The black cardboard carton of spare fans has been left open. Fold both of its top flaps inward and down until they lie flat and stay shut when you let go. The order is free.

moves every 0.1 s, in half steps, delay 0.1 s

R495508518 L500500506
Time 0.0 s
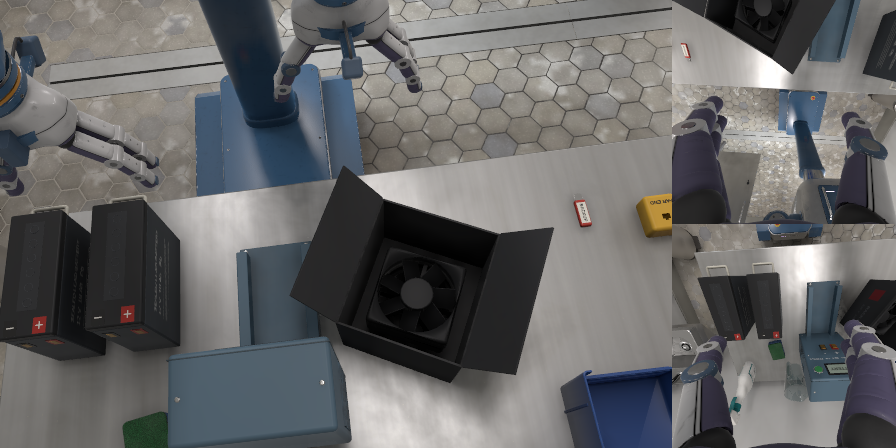C567 R422634323501600497600500509126t500425646i512574647m488574647e396589406 L494638352500600500401500490126t500575645i512426647m488426647e485571438

Lt500492504i500504502m500504502
Lt500462511i500514506m500514506
Lt500430507i500537510m500537510
Lt500407489i500558507m500558507
Lt500419476i500546504m500546504
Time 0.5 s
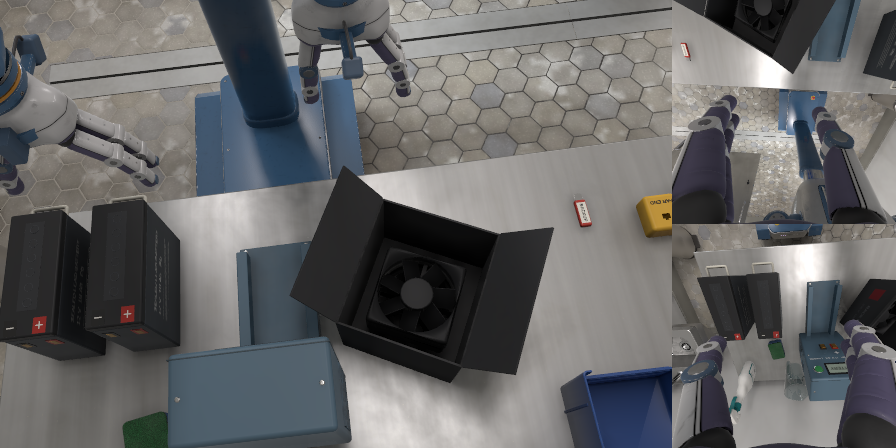C567 R422635324501600497600500510126t500425646i512574647m488574647e396588407 L494637352500600500401500490064t500528657i512447654m488447654e485571438

hold
Li500511499m500511499
Lt500486490i500510499m500510499
Lt500486490i500510499m500510499
L483506489492502503500t500488491i500510500m500510500
L460516465482506508500t500486489
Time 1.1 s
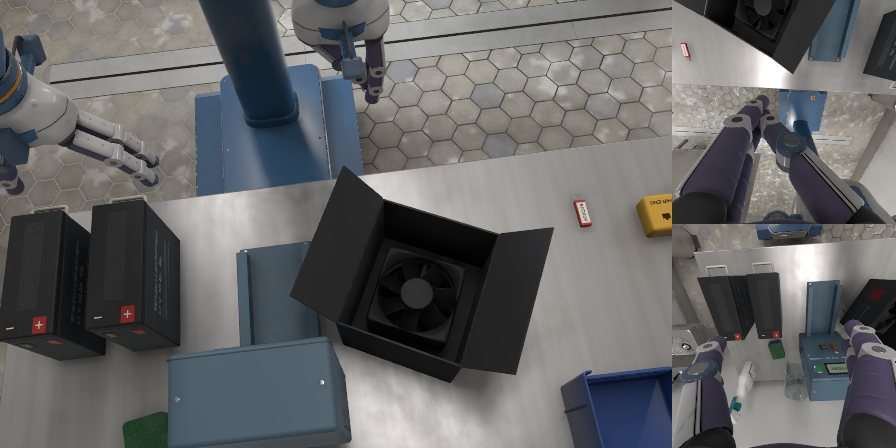C567 R422635324501600497600500510126t500425646i512574647m488574647e396589407 L494637352500600500401500490000t500477643i512475657m488475657e485571438

L445526453474510511500t500487489
L443532452470512512500t500485488i500506500m500506500
L450536457467510513500t500484487i500510499m500510499
L454542463467510513500i500508499m500508499
L457548466469512514500t500484487i500509499m500509499
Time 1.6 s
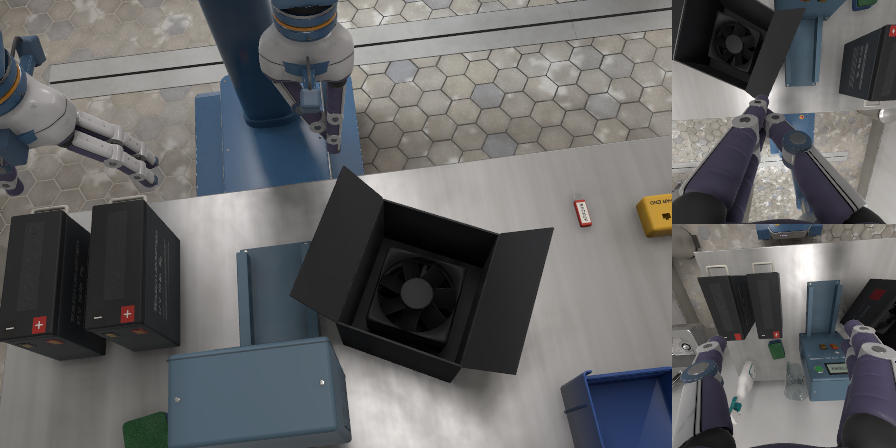C567 R422635324501600497600500510126t500425646i512574647m488574647e396589407 L481644339490597479401490498000t500479643i512475658m488475658e479571437

L457554466469512514500t500483486i500509499m500509499
L463552469473510513500t500484486
L466552472477508510500
L477536482484504507500i500507499m500507499
L489516496492502503500t500481483
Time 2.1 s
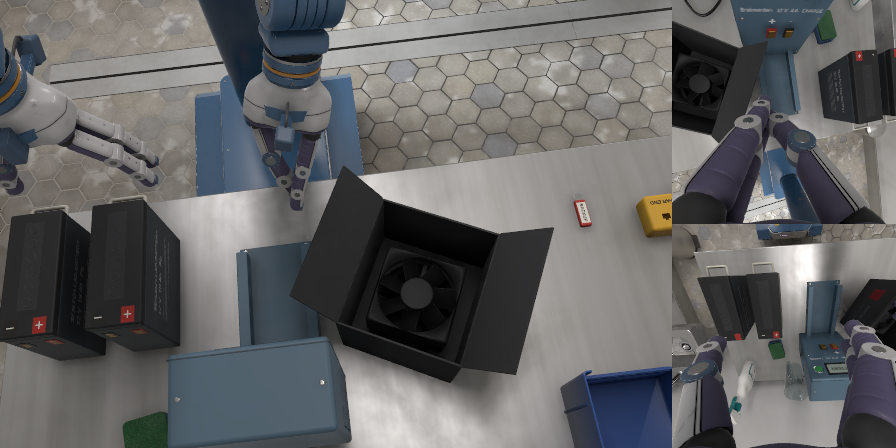C567 R422635324501600497600500510126t500425646i512574647m488574647e396589407 L471658329478588458403481511000t500482644i512477658m488477658e476573434

R496508516 Lt500482484
Lt500480483
Lt500482484i500505500m500505500
hold
hold
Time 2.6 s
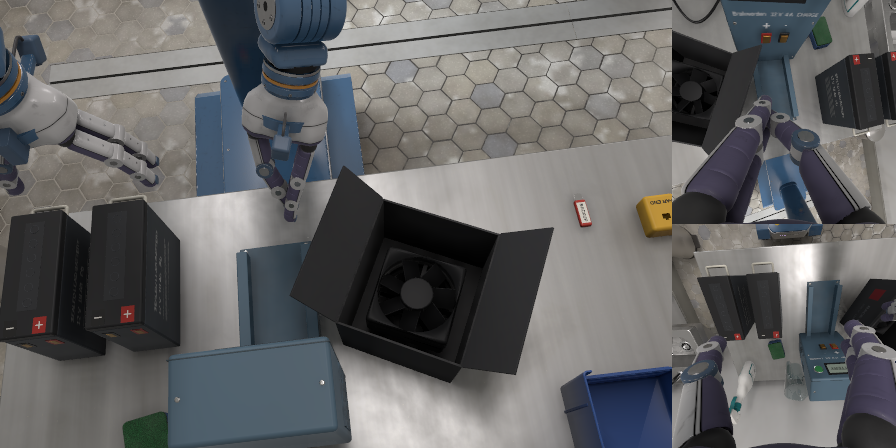C567 R422635324501600497600500510126t500425646i512574647m488574647e396589407 L470660328476586455403479512000t500482643i512478658m488478658e475573433

L495496507t500482483
Lt500484484
Li500505500m500505500
Lt500485485
Lt500484485
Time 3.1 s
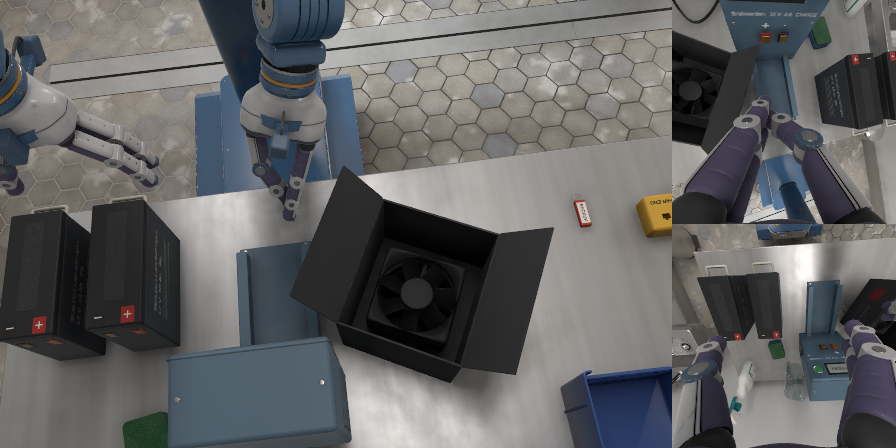C567 R422635324501600497600500510126t500425646i512574647m488574647e396589407 L470660329476586455403480512000t500481641i512477658m488477658e475573433

L498504506t500485485i500503500m500503500
L498528506i500502500m500502500
L500554504
L511564498i500504500m500504500
L524554492t500486487
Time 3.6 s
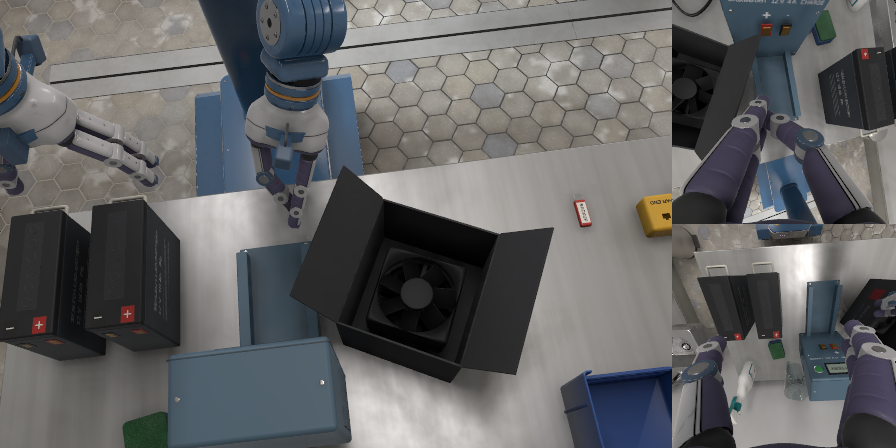C567 R422635324501600497600500510126t500425646i512574647m488574647e396589407 L470667329476586456403480512000t500480640i512475658m488475658e475575431

L544522487
L558490484i500503500m500503500
L569476482t500487488i500504500
L572480480i500503500m500503500
L571486476
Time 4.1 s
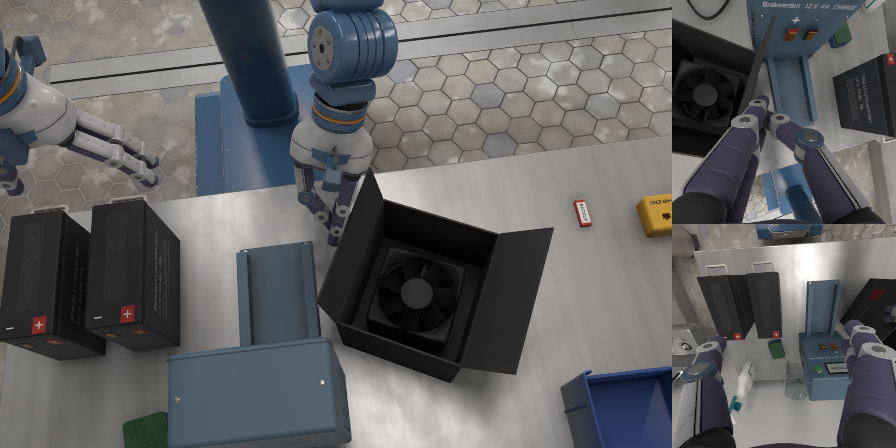C567 R422635324501600497600499510126t500425646i512574647m488574647e396589407 L484670323476586456403479512000t500480640i512475658m488475658e488578425

L571492476t500487489
L566510478
L556524483
L543532489t500488489
L531534493
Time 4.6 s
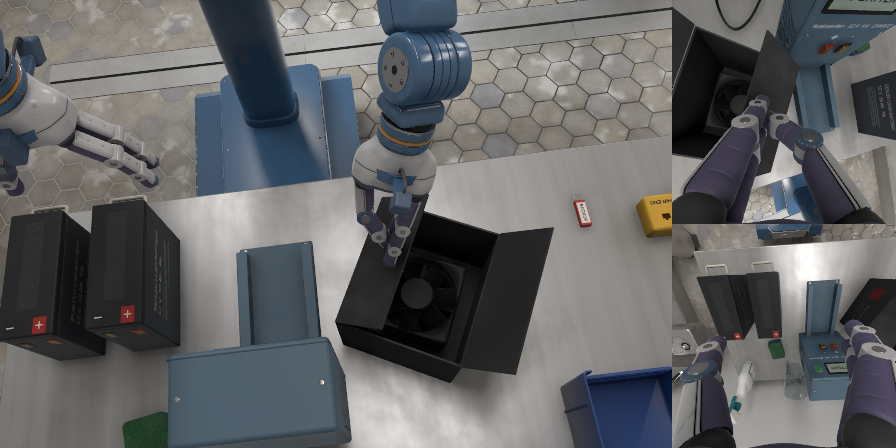C567 R422635324501600497600500510126t500425646i512574647m488574647e396589407 L500672317476586456403479513000t500480640i512475658m488475658e503584421

L520532497t500487489
L513526501t500488490
L507520503
L503516503t500487490
L502508505t500488491
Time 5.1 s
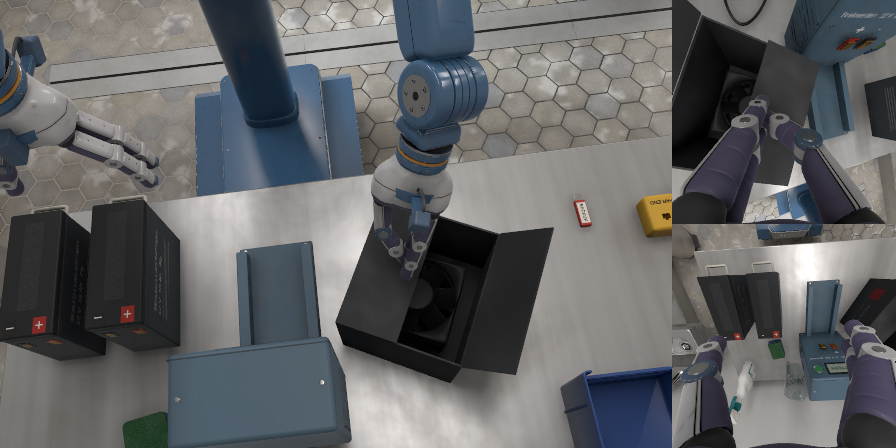C567 R422635324501600497600500510126t500425646i512574647m488574647e396589407 L505680315476586456403479512000t500480640i512475658m488475658e507589417

Lt500488490
L500502504t500488491i500503499m500505499
Lt500488490m500507498
L503496503t500486489i500504499m500508498
L517470500499498502500t500487490i500506498m500517496
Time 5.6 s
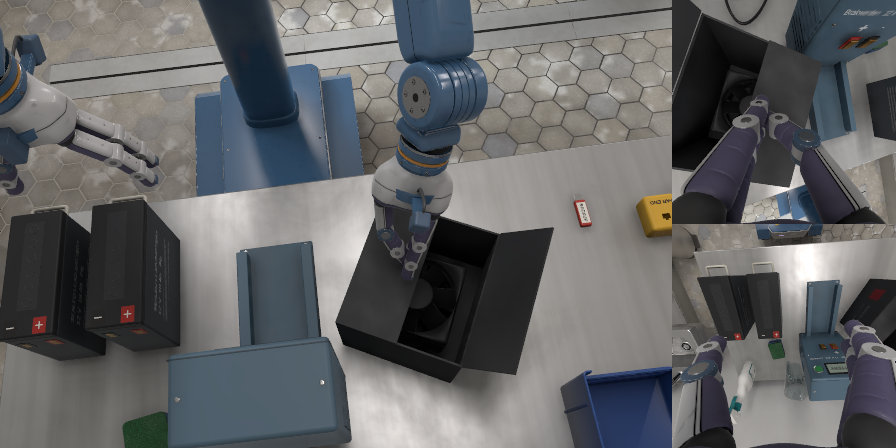C567 R422635324501600497600500510126t500425646i512574647m488574647e396589407 L505681315476586455403480512000t500479640i512474658m488476657e507590417

L536440497497496503500t500489492m500512497
L558428494493494506500t500488491i500504498m500508499
L575432495491494507500t500488490i500509497m500510498
L590440490491492507500t500487488i500509498m500507500
L598448486490490509500t500491492i500513497m500511499
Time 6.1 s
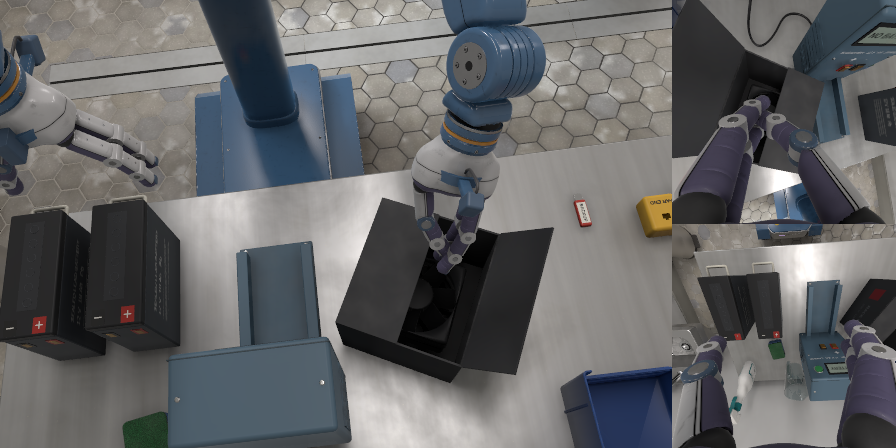C567 R422635324501600497600499510126t500425646i512574647m488574647e396589407 L518666313474583450404476510000t500477640i512477656m488477656e514589421

L600456485488488508500t500490491i500507499m500508500
L604462486488488508500t500492492
L605476489488488508500t500490490i500506500m500508499
L600496491488490508500t500488489
L579530494491490507500t500488490m500508498
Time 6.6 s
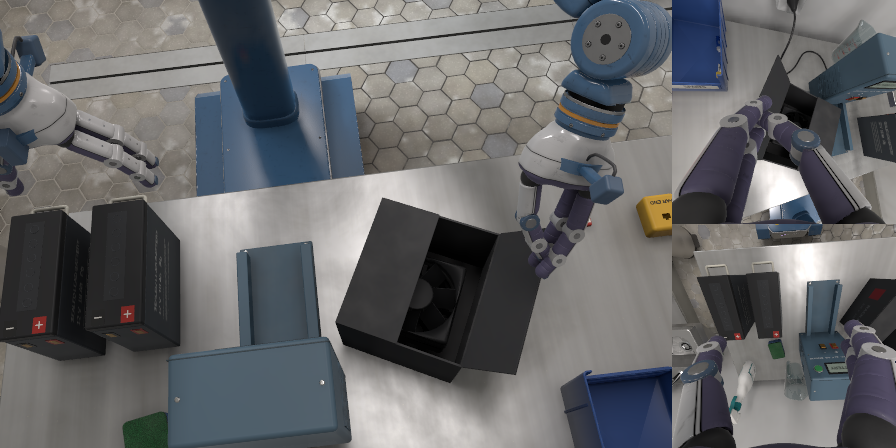C567 R422635324501600497600499510126t500425646i512574647m488574647e396589407 L545657307472575440405468504000t500478639i512478656m488477657e526599421

L552558499492492505500
L522568504492492503500t500490492i500510499
L496562511t500488489i500507500m500509498
L468532522t500492492m500510498
L447504531t500490490i500508500m500507499
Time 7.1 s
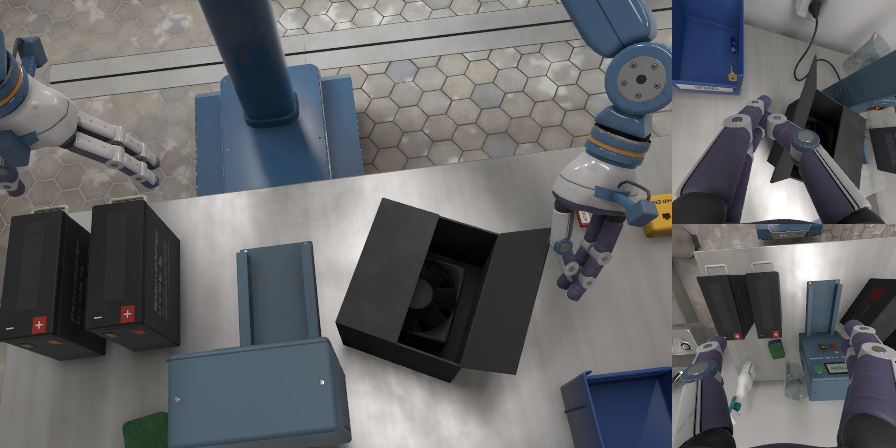C567 R422635324501600497600500510126t500425646i512574647m488574647e396589407 L553671305472570435407464502000t500477639i512477657m488478656e531610417

L432484536t500490491i500508499m500506500
L428480537
L421490538509500499500t500488490i500506499m500510499
L423496533515498495500t500489491i500507498m500508499
L430504527517498494500m500507499
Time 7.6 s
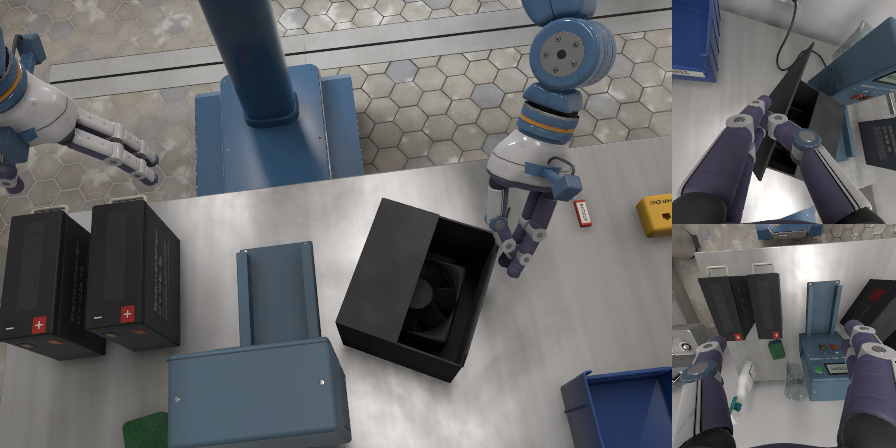C567 R422635324501600497600500510126t500425646i512574647m488574647e396589407 L534668312473572436406466501000t500478639i512477657m488478657e529596426

L435520524517500494500t500490492
L449530521516500493500t500488489
L466534517513500494500t500491493m500507498
L482534512t500490493i500506500
L489530511m500508498
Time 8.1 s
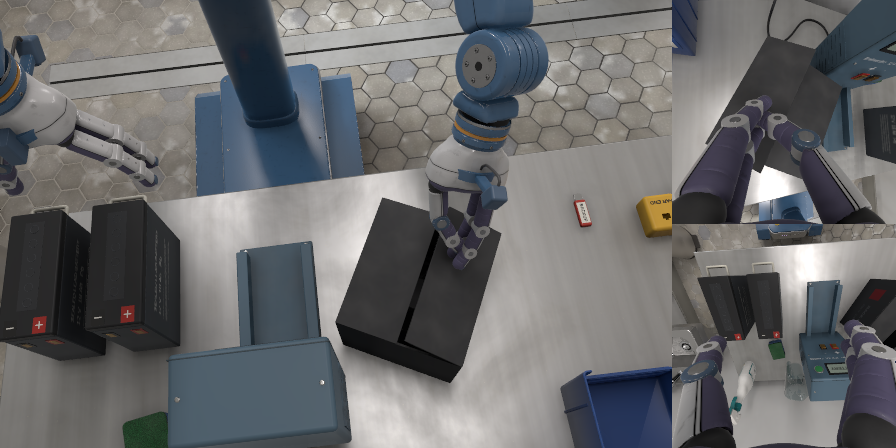C567 R422635324501600497600500510126t500425646i512574647m488574647e396589407 L520675316478581446404472496000t500477639i512478656m488478657e519590424

L496522509t500492493i500510499m500507499
L499516508t500491492i500508499
L500508506t500493493i500507499
Lt500492494i500507499
Lm500507500
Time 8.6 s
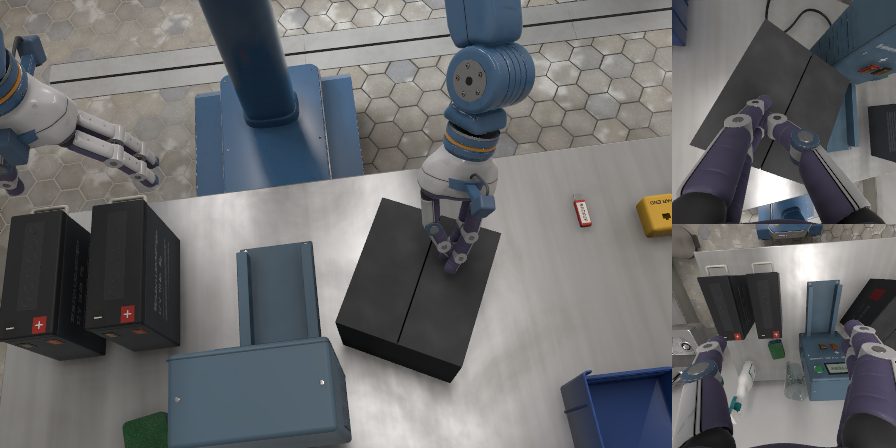C567 R422635324501600497600500510126t500425646i512574647m488574647e396589407 L519680316478581446404471496000t500477639i512477657m488478656e519591422

Lt500488490i500507499m500511498
Lm500510499
Lt500492493m500508499
L506498507t500493493m500508499
Li500508500m500508500
Lt500488488
Lt500488489i500506500m500506500
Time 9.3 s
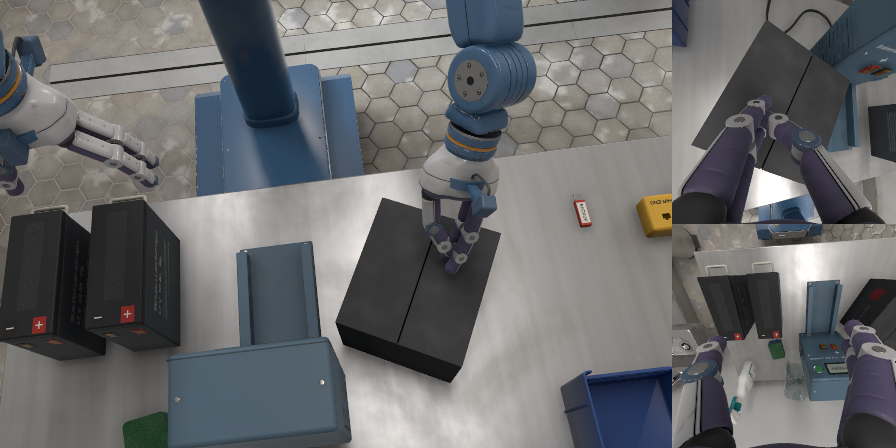C567 R422635324501600497600500510126t500425646i512574647m488574647e396589407 L519680316478581446404471496000t500479640i512477658m488478657e519592423

Lt500490492i500505500m500505500
Lt500486488i500507499m500507499
L503484510503500499500t500488490m500508499
L501456513505500498500t500489491i500508498m500508498
L496428522510498495500t500489492i500508498m500508498
L492414533513498494500t500488491i500508498m500507498
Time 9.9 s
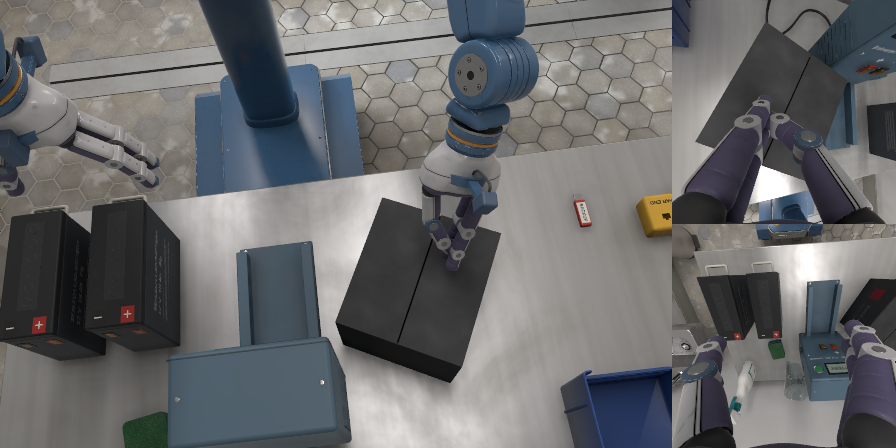C567 R422635324501600497600500510126t500425646i512574647m488574647e396589407 L519677317478582448404472496000t500480641i512477658m488478658e518590424

L487416544518500492500t500485488i500507498m500507498
L485422554521500491500t500489491i500507498m500507498
L483432560520500493500t500485487
L483440562517500494500t500486489
L483452560516500493500t500489490
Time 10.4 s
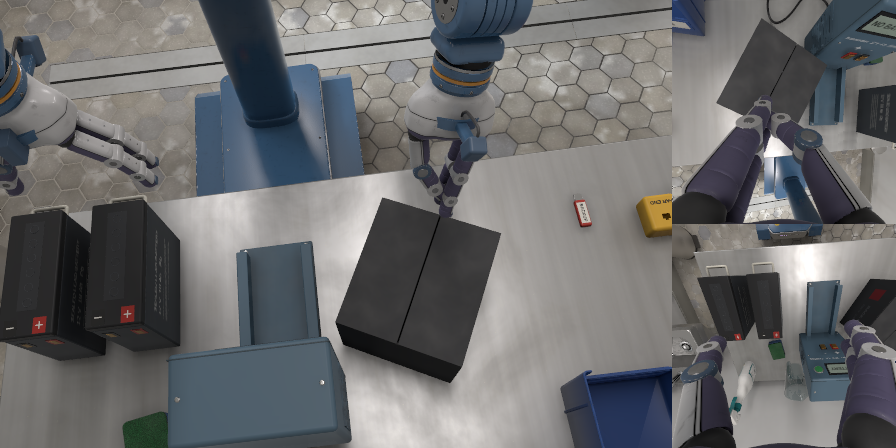C567 R422635324501600497600500510126t500425646i512574647m488574647e396589407 L516657328484590460403479492000t500481641i512478658m488478658e512580433

L484456558513500494500t500487489
L489466545510500497500t500486488
L494484526t500486488
hold
L503500503i500506499
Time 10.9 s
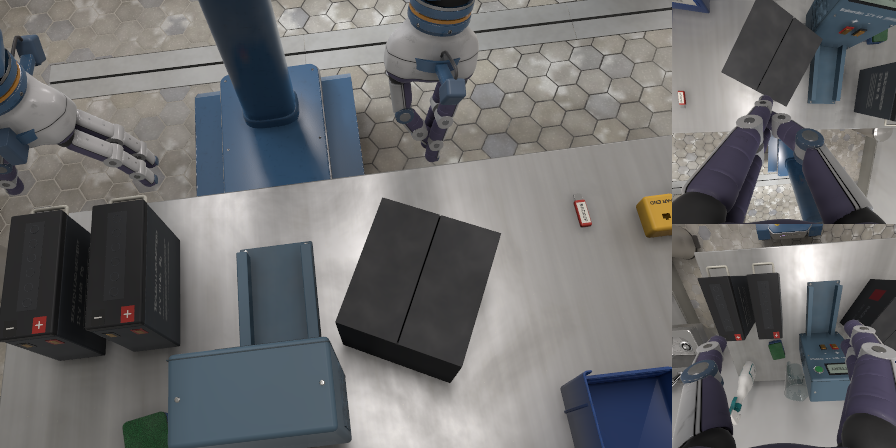C567 R422635324501600497600500510126t500425646i512574647m488574647e396589407 L512648339487594469402484491000t500481641i512479658m488479658e508574441

hold
Lt500484486
Lt500487490
L500496506t500484488
L500498506t500487491i500506498m500506498
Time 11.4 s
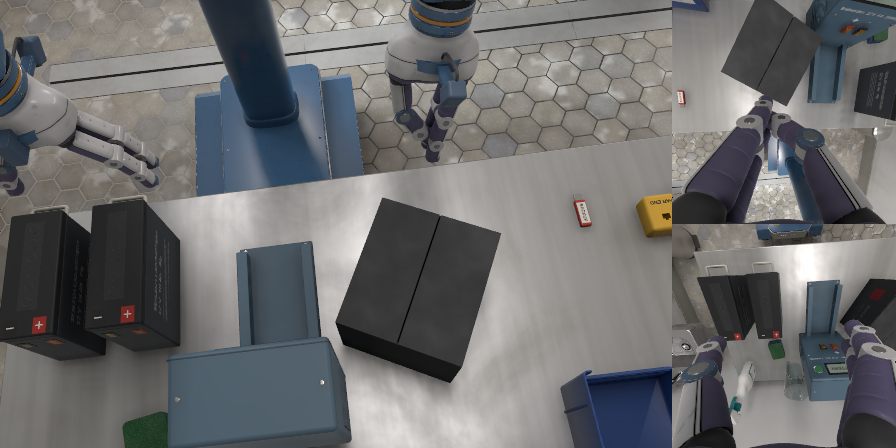C567 R422635324501600497600500510126t500425646i512574647m488574647e396589407 L512648339487594469402483491000t500481641i512479658m488479658e508574441

hold
Lt500485488
Lt500486488
hold
Lt500485487
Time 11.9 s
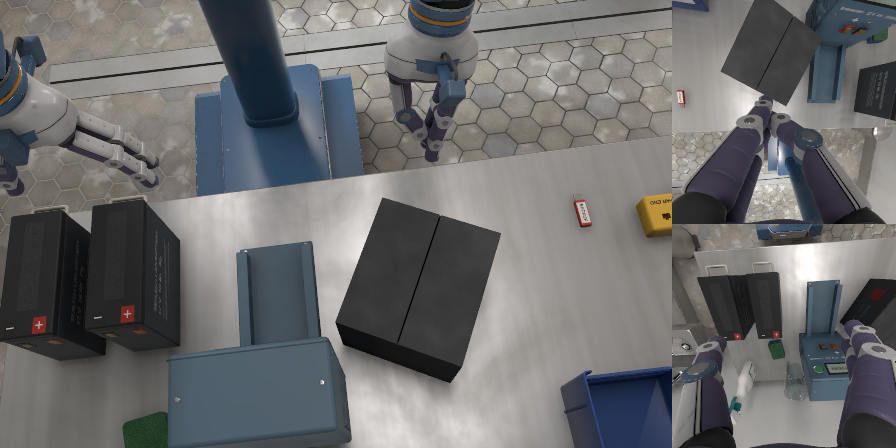C567 R422635324501600497600500510126t500425646i512574647m488574647e396589407 L512648339487594469402483491000t500481641i512479658m488479658e508574441

Lt500487489
Lt500485487
hold
Lt500486488
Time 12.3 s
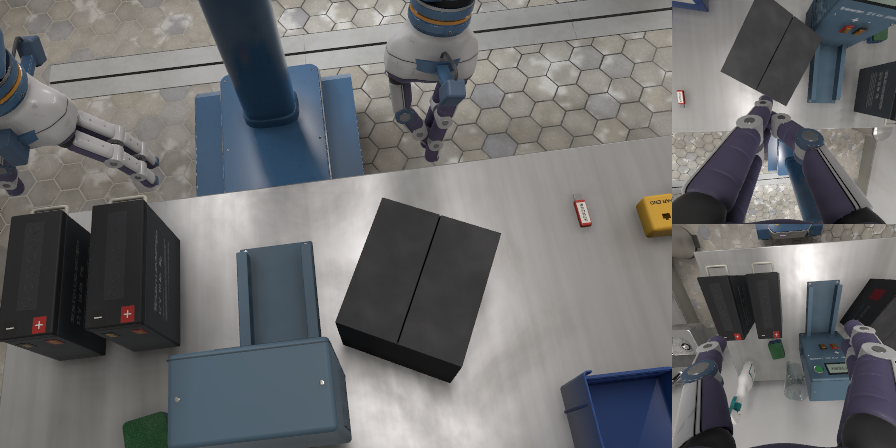C567 R422635324501600497600500510126t500425646i512574647m488574647e396589407 L512648339487594469402483491000t500481641i512479658m488479658e508574441

Lt500485488
Lt500486489m500506498
Lt500485489m500506498
Lm500506498
Lt500484487
Lt500485488
Lt500486488
Lt500487489
hold
Lt500486488
Lt500483486
Lt500486488
Lt500487489
Lt500486488
Lt500483485
Lt500486488
hold
Lt500485488
Lt500483486
Lt500487490
Lt500486490m500506498
Lt500485489m500506498
Lm500506498
Lt500483486
Lt500484487
Lt500485487
Lt500485488
Lt500484487
Lt500484486
Lt500485487
hold
Lt500484487
Lt500485487
Lt500485488
Lt500483486
Lt500487490m500506498
Lt500484488m500506498
Lt500485488m500506498
hold
Lt500487489
hold
Lt500486488
Lt500483485
Lt500485487
hold
Lt500484488
Lt500485488
Lt500485489m500506498
Lt500483486
Lt500486489
Lt500485487
Lm500507499
Lt500484487
Lt500485487
Lt500485488
Lt500484488m500507498
Lt500487490m500507498
Lt500486489m500507498
Lt500485488
Lt500483485
Lt500487489
Lm500507499
Lt500485489m500507498
Lt500487490
Lt500486489
Lt500485487
Lt500487489
Lt500487488
Lt500486488
Lt500483485
Lt500486489
hold
Lt500485489
Lt500484487m500506499
hold
Lt500486488
hold
Lt500485488
Lt500487490m500506498
Lt500486490m500506498
Lt500486489i500506499m500506498
Lt500485488
Lt500482485
Lt500483486
Lt500486489
Lt500485488m500506498
Lt500485489m500506498
Lt500484488m500506498
Lt500486488
Lt500485488
Lt500483485i500507499
Lt500483486
Lt500484486
Lt500486488
Lt500485488m500507498
Lt500487490m500507498
Lt500486490m500507497
Lt500485489
Lt500483487
Lt500488492i500507499m500505498
Lt500487491m500505500
Lt500488491i500508498
Lt500490493i500508498
Lt500489492i500508498m500508499
Lt500486490i500508497m500507500
Lt500487490m500506500
Lt500490492
Lt500489492i500508498m500503500
Lt500490493i500507499m500505500
Lt500489492i500506500m500505499
Lt500491493m500505499
Lt500491494i500511499m500506498
Lt500490493i500509499m500508498
Lt500491492i500508500m500508499
Lt500492493m500510499
Lm500508500
Lt500491492i500505500
Lt500491492m500507500
Lt500491493i500505499m500506499
Lt500489491m500508499
Lt500488491i500506499m500505500
Lt500490493i500506498m500502500
Lt500489493i500506498m500505500
Lt500488492m500509499
Lt500490493
Lt500491493i500503499m500508499
Lt500491494i500505499m500507499
Li500504500
Li500506500m500504500
Li500505500m500503500
Lt500493494i500505500
Lt500492494i500504500
Lm500506499
Lt500492495i500505500m500506499
Li500504500
Lt500492494i500505500m500509498
Li500508499
Lt500493495m500508499
Lt500492495i500507500m500509499
Lt500492494i500505500
Lm500508500
Lt500494495i500508499
Lt500492494
Lt500491493m500505500
done
